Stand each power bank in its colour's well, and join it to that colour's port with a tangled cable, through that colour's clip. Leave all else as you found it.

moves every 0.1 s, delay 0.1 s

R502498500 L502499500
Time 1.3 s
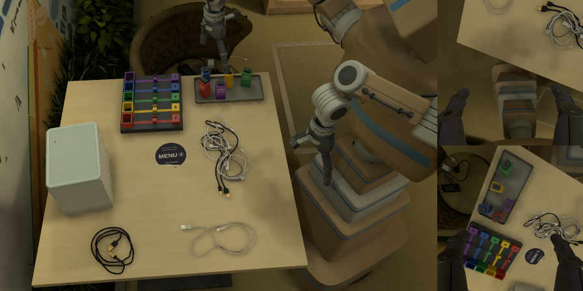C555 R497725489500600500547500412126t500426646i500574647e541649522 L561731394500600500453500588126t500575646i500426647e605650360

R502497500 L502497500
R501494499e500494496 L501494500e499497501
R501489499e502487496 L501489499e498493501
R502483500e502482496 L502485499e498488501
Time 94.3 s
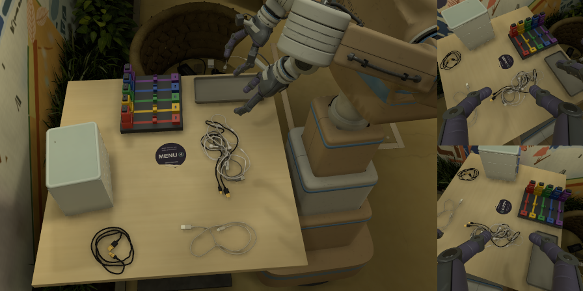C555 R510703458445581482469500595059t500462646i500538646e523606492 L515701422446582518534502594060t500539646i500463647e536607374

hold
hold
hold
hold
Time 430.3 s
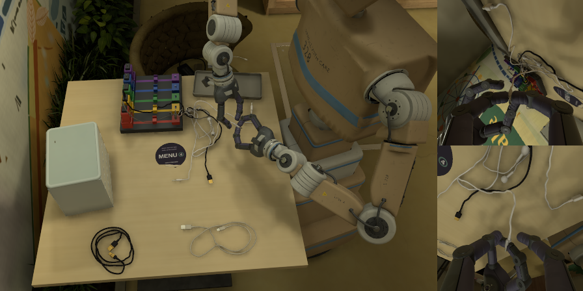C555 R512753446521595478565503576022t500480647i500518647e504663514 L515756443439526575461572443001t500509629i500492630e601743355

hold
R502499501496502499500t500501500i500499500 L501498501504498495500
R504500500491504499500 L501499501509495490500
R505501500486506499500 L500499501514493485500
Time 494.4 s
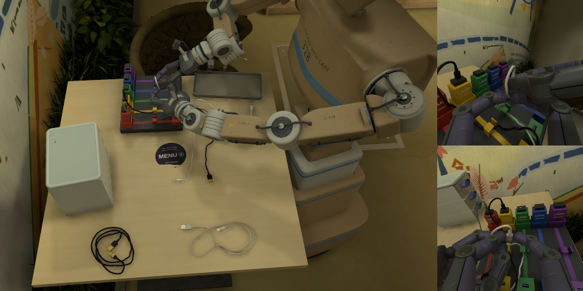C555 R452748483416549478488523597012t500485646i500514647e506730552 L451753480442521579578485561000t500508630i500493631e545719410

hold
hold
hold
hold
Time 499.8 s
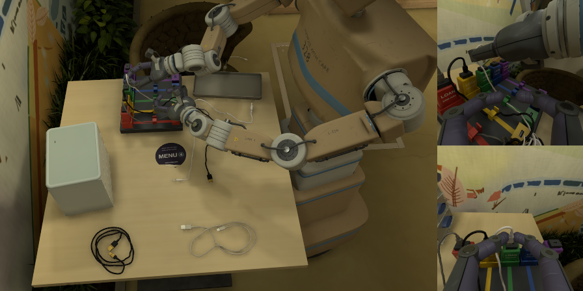C555 R427746483409541504502496600003t500491644i500511646e505732537 L456752474442521579578485561016t500516630i500483631e548724396

hold
R501498500
hold
hold
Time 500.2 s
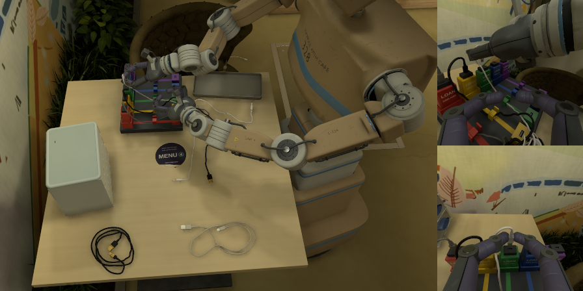C555 R425747484409541503502496600003t500491644i500511646e507734536 L456752473442521579578485561016t500516630i500483631e548724396

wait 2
R501498500
R500498500
hold
R502498500
hold
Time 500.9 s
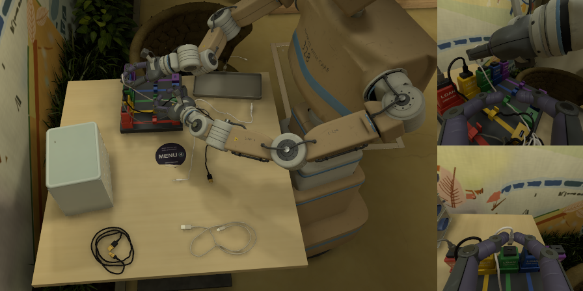C555 R424747484409541503502496600003t500491644i500511646e507734536 L456752473442521579578485561016t500516630i500483631e548724396

hold
R502501500501499500500
R503504500
R503506501501499500500
R502505501501499500500
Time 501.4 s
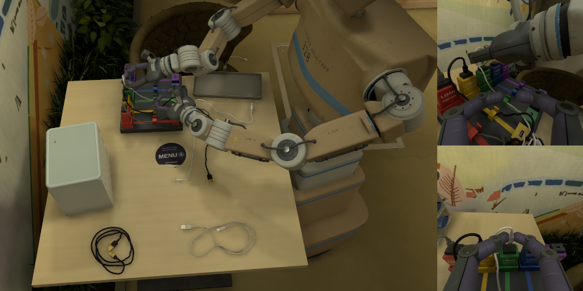C555 R424748484409541503501495600003t500491644i500511646e508735537 L456752473442521579578485561016t500516630i500483631e548724396

R502502500501499500500
hold
hold
hold
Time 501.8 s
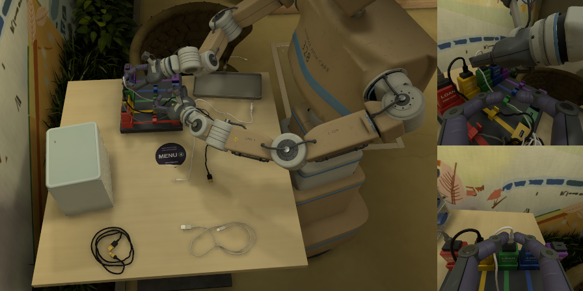C555 R424750484409541502500494600003t500491644i500511646e508736538 L456752473442521579578485561016t500516630i500483631e548724396

hold
R502499499
R502500499
R502501499
R502501500
R502501500
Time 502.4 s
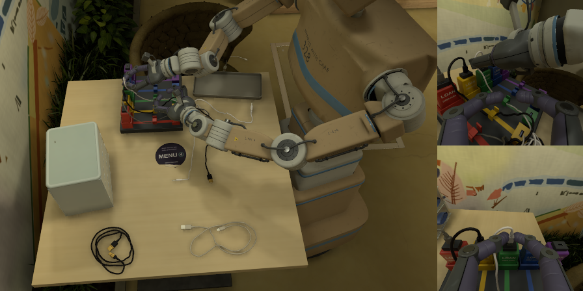C555 R425751484409541502500494600003t500491644i500511646e509736537 L456752473442521579578485561016t500516630i500483631e548724396

R502502500
R502503500
R502504500
R501498500500500500500
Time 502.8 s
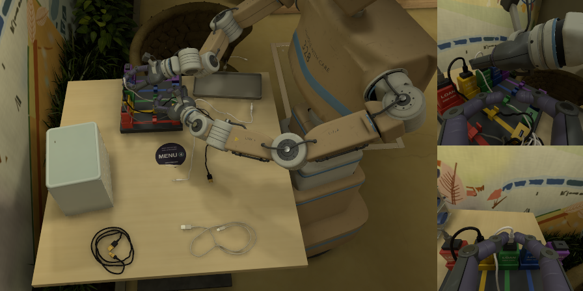C555 R425751484409541502500494600003t500491644i500511646e509737537 L456752473442521579578485561016t500516630i500483631e548724396

R502498500
hold
hold
hold
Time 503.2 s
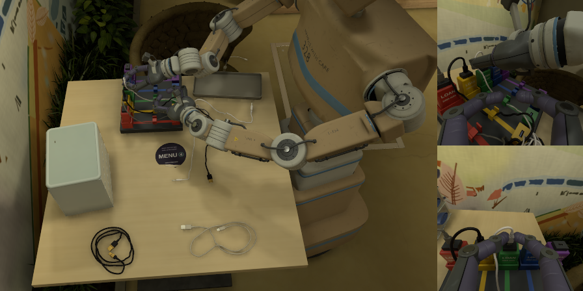C555 R425751484409541502500495600003t500491644i500511646e509737537 L456752473442521579578484561016t500516630i500483631e548724396

hold
hold
R501499500501500499500
hold
R502499500500500500500
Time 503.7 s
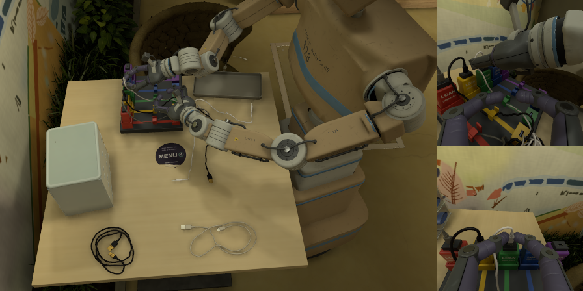C555 R424751484409542502500494600003t500491644i500511646e509736537 L456752473442521579578485561016t500516630i500483631e548724396

R502500500
R501501500
R501502500
R502503500
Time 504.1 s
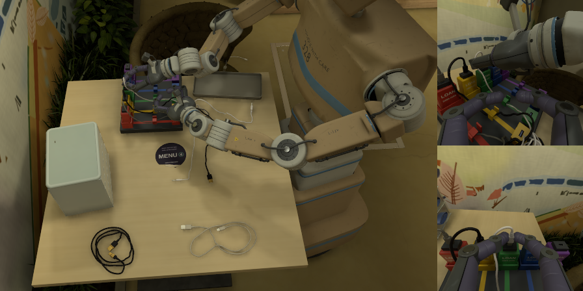C555 R424751484409541502500494600003t500491644i500511646e509737537 L456752473442521579578485561016t500516630i500483631e548724396

R502504500
R502505500
R502505500
R501498500500500500500
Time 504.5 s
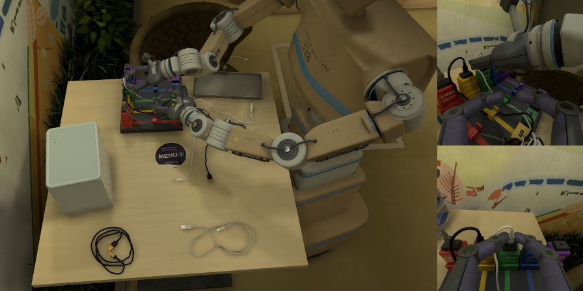C555 R424751484409541502500495600003t500491644i500511646e509737537 L456752473442521579578485561016t500516630i500483631e548724396

R502498500
hold
hold
hold
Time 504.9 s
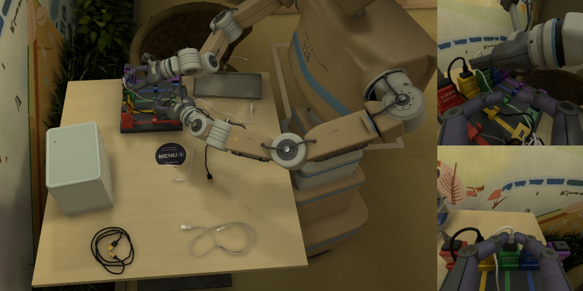C555 R424751484409541502500495600003t500491644i500511646e509737537 L456752473442521579578484561016t500516630i500483631e548724396

hold
hold
R502500500501500499500
R502501500
R502502500
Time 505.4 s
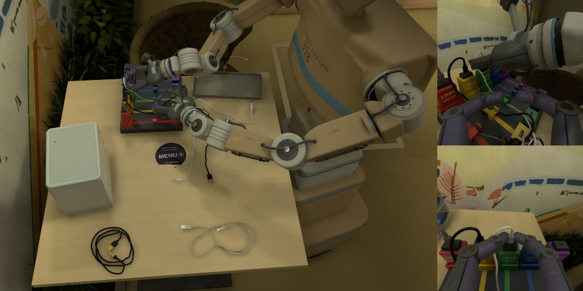C555 R424751484409541502500494600003t500491644i500511646e509737537 L456752473442521579578485561016t500516630i500483631e548724396

R502503500
R502504500
R502505500
R503506501
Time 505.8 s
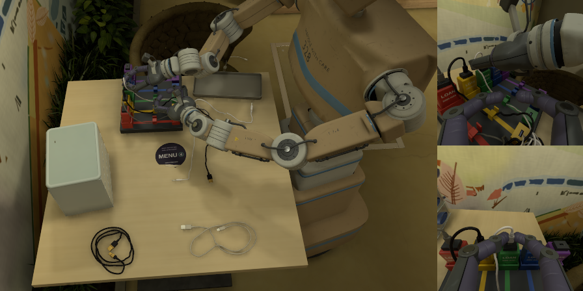C555 R424751484409541502500494600003t500491644i500511646e509737537 L456752473442521579578485561016t500516630i500483631e548724396

R503507501
R502508500
R502508500
R502508501
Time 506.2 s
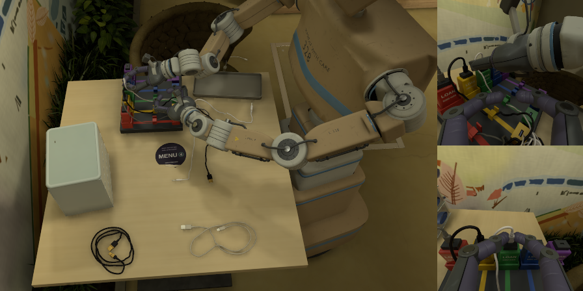C555 R424752484409540502500495600003t500492644i500512646e510737537 L456752473442521579578485561016t500516630i500483631e548724396

hold
hold
R501499500500500500500
R502498500
